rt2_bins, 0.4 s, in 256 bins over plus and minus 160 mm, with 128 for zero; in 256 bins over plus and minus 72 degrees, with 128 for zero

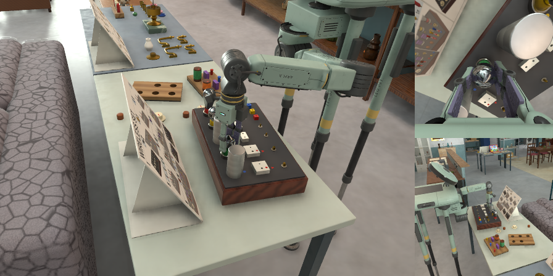R 613 301 125, 0 0 -100, -84 -55 0, 41. Base. Camera 960 1015 727, -29 -75 -60, -94 34 3

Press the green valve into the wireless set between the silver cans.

0 128 128 130 128 128 128 189 128 128 128
